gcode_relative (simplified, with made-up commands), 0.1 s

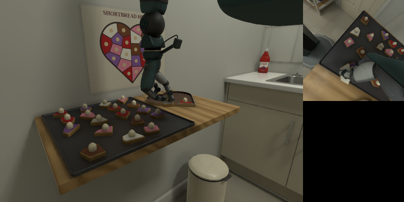R 398 -25 67, -15 -58 -80, 20 77 -60, 0, tips 48 36 122, 20 43 118, 5 40 64. Base. Camera 26 406 234, 68 -68 -30, -71 -71 -1

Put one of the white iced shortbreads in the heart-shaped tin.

G91 G1 X19.7 Y-11.8 Z0.0
